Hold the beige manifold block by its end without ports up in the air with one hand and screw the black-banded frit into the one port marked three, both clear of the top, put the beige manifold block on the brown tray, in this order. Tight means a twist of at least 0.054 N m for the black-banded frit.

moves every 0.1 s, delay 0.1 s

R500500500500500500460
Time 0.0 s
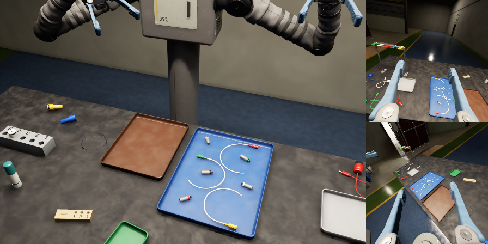C540 R451606499557539427419514444124e360640569 L597587459473519406404504528124e636649553

R498503493500500500460
R495508483500501501460
R491515469500502502500
R487522457500503503500
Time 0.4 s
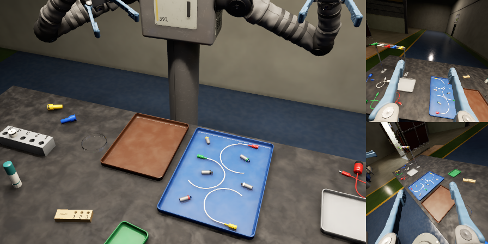C540 R450608496556539427418513444122e360641569 L597587459473519406404504528124e636649553

R484526448500503503460
R483529444500503504460
R482529443500504504460
R483529444500505504460
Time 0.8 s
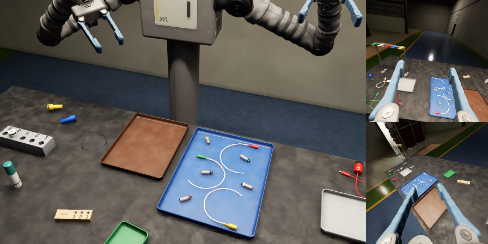C540 R445616478553542426416510446044e363644568 L597587459473519406404504528124e636649553

R483530444500505503467
R483530444500505503500
R483531444500505503500e517511481
R483531444500506504500e518510480
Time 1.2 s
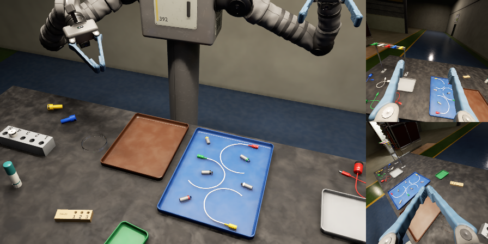C540 R439626459547544424414507450000e367647563 L597587459473519406404504528124e636649553

R483532445500506503500e519509479
R483532445500507503500e519508479
R483533446500507503500e520507478
R483533446501507503500e522506477
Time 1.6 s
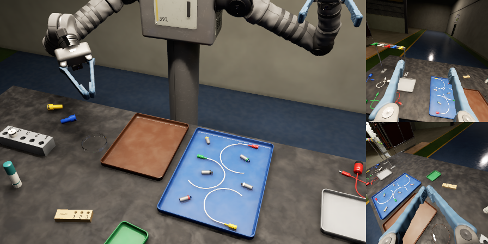C540 R434637440541546421410505456000e373651556 L597587459473519406404504528124e636649553

R483534446501508503500
R483535446501508502500
R484536447500509502500
R484538448500509502500
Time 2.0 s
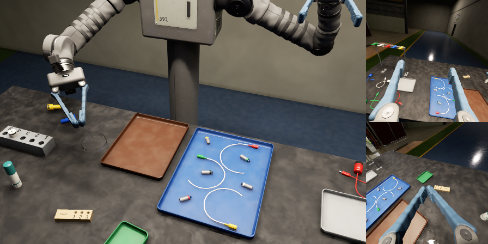C540 R428649422533548419407503463000e381652548 L597587459473519406404504528124e636649553

R484539450501509502500
R484540451501510502500
R484541452501510502500
R485543453501511502500
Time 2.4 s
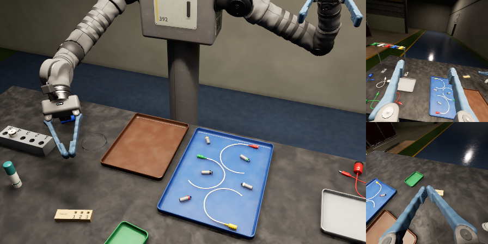C540 R423663405524550417404501473000e391653539 L597587459473519406404504528124e636649553

R485546455501511502500
R486549458502511501500
R489546466502510501500
R492541476501508501500
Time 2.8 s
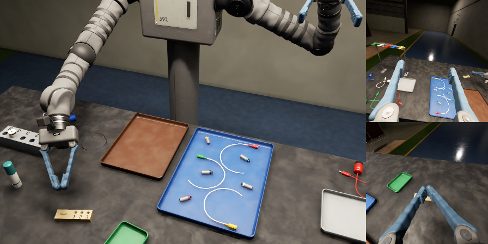C540 R418678390514552416401501484000e404650529 L597587459473519406404504528124e636649553

R495529486
R497516493
R499506497500502500500
hold
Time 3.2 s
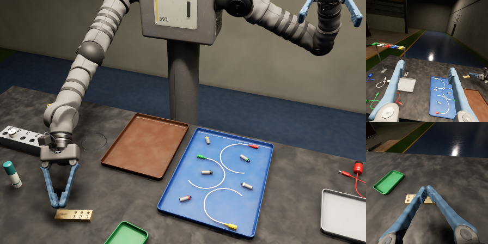C540 R417688385509553416401500489000e415645523 L597587459473519406404504528124e636649553

hold
hold
R499507500
R498513500
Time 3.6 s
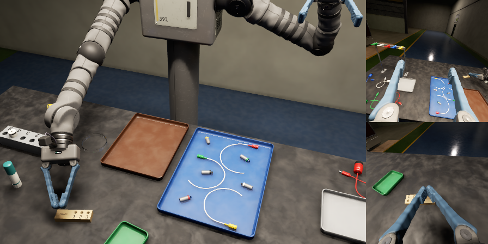C540 R417688385509553416401500490000e415645523 L597587459473519406404504528124e636649553

R498517500
R499515500
R500512500
R500508500
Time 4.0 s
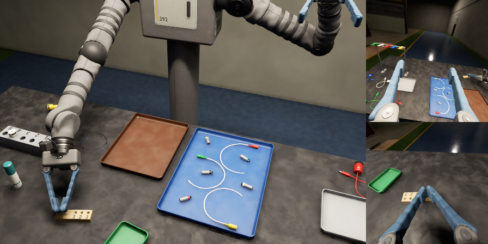C540 R416693385509553416401500490000e418645522 L597587459473519406404504528124e636649553

R500504500
hold
R500502500
hold
hold
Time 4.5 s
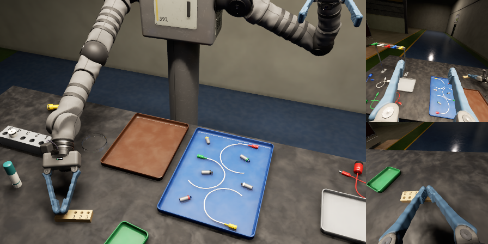C540 R416694385509553415401500490000e419644522 L597587460473519406404504528124e636649553

hold
R500502504500502500500
R502502510500505500500
R505502517500508500500e476533523
R507500521500511500500e467522523
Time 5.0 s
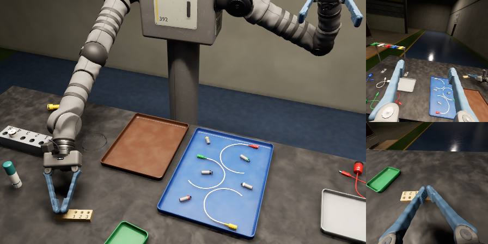C540 R416694385508553415400500491000e417647523 L597587459473519406404504528124e636649553

R513497519500511500500e463498513
R513497515500510500500e463474502
R509502514500508499500e468457494
R507505513501508499500e478448488
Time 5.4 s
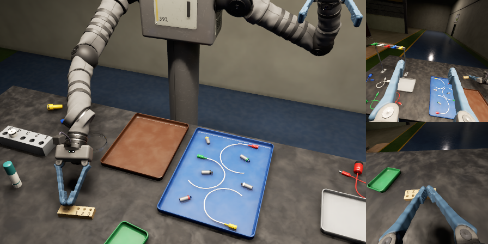C540 R420693392496552415400499504000e406650529 L597587459473519406404504528124e636649553

R500506514501508499500e487442485
R500504515502510499500e500436481
R494503518502514500500e511439480
R496502520502518500500e519452482
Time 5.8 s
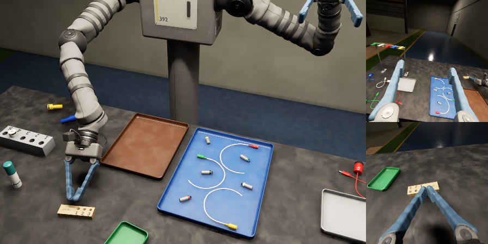C540 R422695396488552415401500514000e400632524 L597587459473519406404504528124e636649553

R499500521501521500500e524468485
R503500521501523500500e527482487
R506500521501524500500e530490488
R507500521501524500500
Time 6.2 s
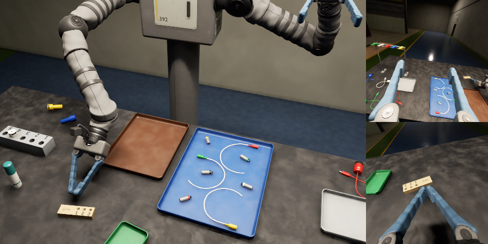C540 R420695402473552419405500532000e407619519 L597587459473519406404504528124e636649553

R507500520501524500500
R506500520501524500500
R507501519501524500500
R507501519501523500500
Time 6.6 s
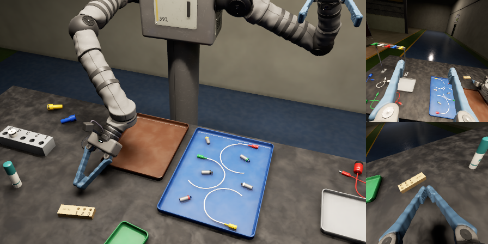C540 R422695410450553431419500559000e417618515 L597587459473519406404504528124e636649553

R507501516501519500500
R505501513500515500500
R503501508500509500500
hold
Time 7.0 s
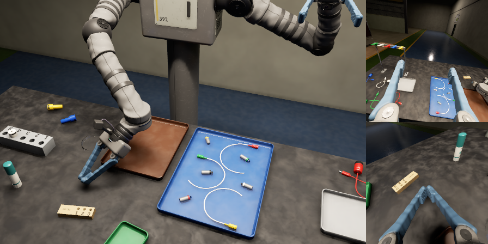C540 R424695415436553445435500576000e428620514 L597587459473519406404504528124e636649553

hold
hold
R500495500500500500540
R500489500500500500540
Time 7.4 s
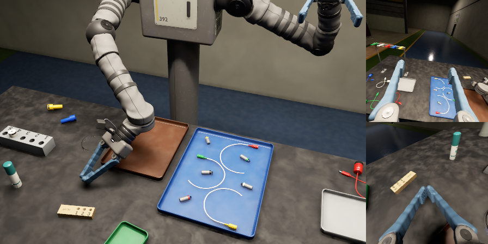C540 R424695416433553447438500579000e430621514 L597587459473519406404504528124e636649553

R500483499500500500540
R500481499500500500540
R500485500500500500526
hold
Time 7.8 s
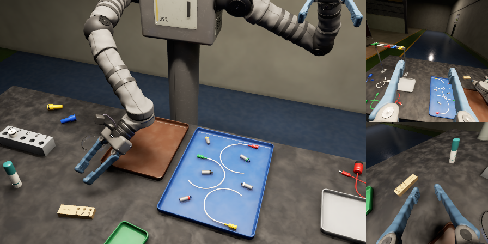C540 R424690416433553447438500579048e429617513 L597587459473519406404504528124e636649553

hold
hold
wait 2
R500497491500496500540
R499495481500491499540
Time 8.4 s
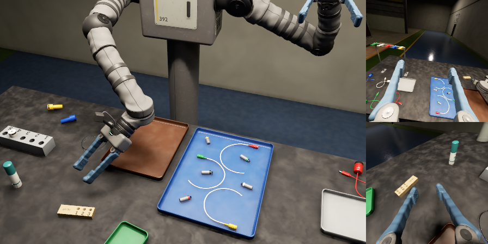C540 R424688416433553447438500579052e428615513 L597587459473519406404504528124e636649553

R498491470500486499540
R497490464500482498540
R499490461500479498540
R499492462500477498540
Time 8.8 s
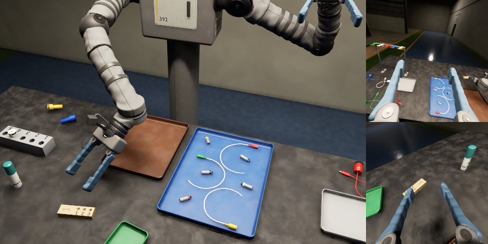C540 R424686406443554438426501568089e426616514 L597587459473519406404504528124e636649553

R500494466500476499530
R501497470500476499500
R501501474501476499500
R501504478502477500500
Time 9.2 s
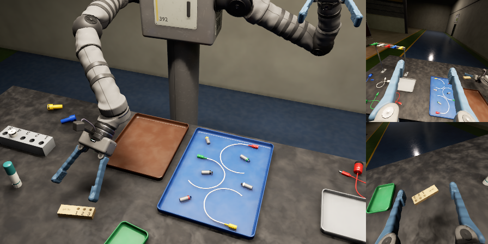C540 R424684396460555427413501549124e419617515 L597587459473519406404504528124e636649553

R501508483502477500500
R501512487502477500500
R501514490502480500500
R500514494502485500500
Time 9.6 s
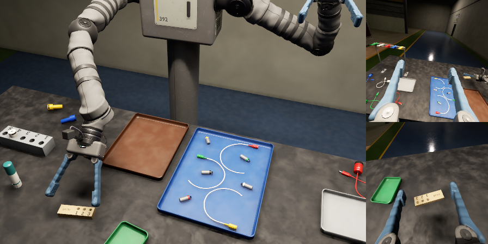C540 R424687389483558420402500521124e414621517 L597587459473519406404504528124e636649553

R502511497501490500500
hold
hold
hold
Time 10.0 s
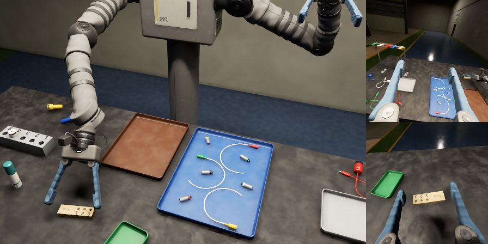C540 R424690388492559419401500510124e413624517 L597587459473519406404504528124e636649553

hold
R500505499
R500511499
R501517499
R500518499
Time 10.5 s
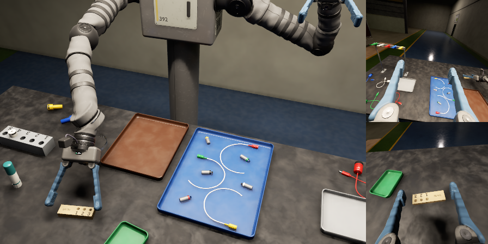C540 R424692387492559419401500510124e414626517 L597587459473519406404504528124e636649553

R500516500
R500512500
hold
hold
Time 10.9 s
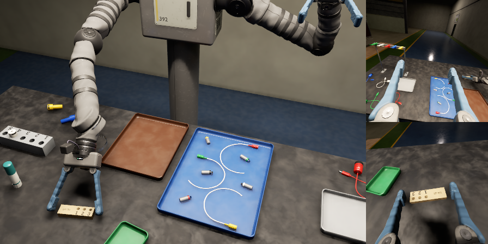C540 R424697387492559419401500510124e417630517 L597587459473519406404504528124e636649553

hold
R499500500
hold
hold
R500500500500500500472
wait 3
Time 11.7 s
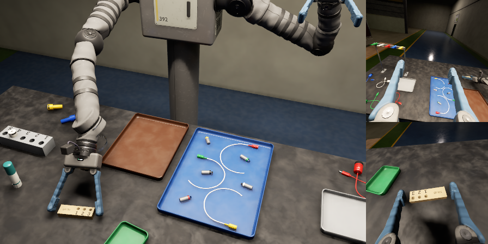C540 R425698387492559419401500510124e418631517 L597587459473519406404504528124e636649553

hold
hold
hold
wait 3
R501497503500503500492
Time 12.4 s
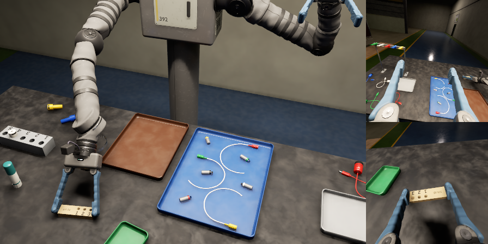C540 R425698387492559419401500510100e418631517 L597587459473519406404504528124e636649553

R502494507500506500500
R503491512500511500500e493481498
R504492517500515500504
R505493520500519500500
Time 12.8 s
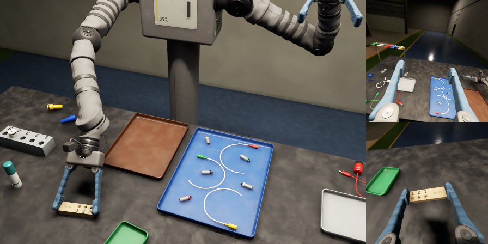C540 R425696389487559420401500516100e416628517 L597587459473519406404504528124e636649553

R505496523501521500500
R505498523501521500500
R506499524500521500500
R506500524500521500500
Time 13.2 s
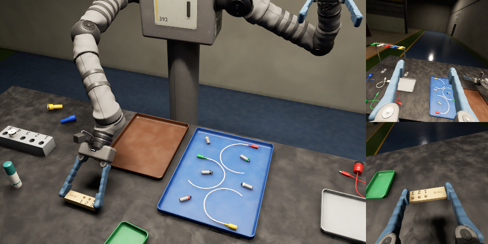C540 R427694396470559425407501537100e417622516 L597587459473519406404504528124e636649553

R506502524500522501500
R507503523501521501500
R507505522501520500500
R505506518501516500500
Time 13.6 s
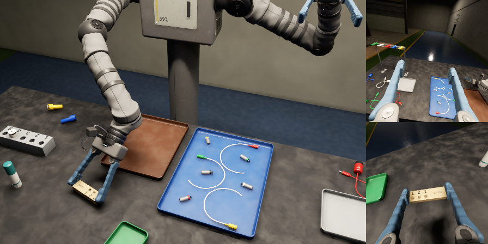C540 R428695403455558433417501556100e424621514 L597587459473519406404504528124e636649553

R503507513501511500500
R502506507501506500500
R501505503500503500500
R500503501
